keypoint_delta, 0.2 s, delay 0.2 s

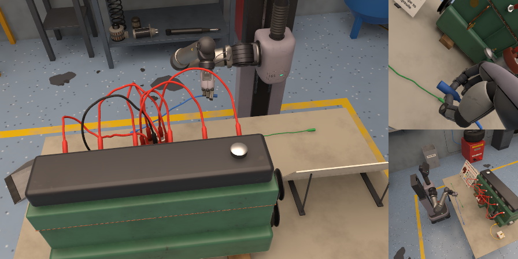R 33 916 1051, 6 100 4, -8 4 -100, 3, tips 15 27 90, 16 47 92, 6 38 53, -8 36 47. Base. Camera 1102, -3 72 69, 100 4 0

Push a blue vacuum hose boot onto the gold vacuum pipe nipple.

R528454512476501496474500505t501512495i502489493m500500500r500500500 B500500500
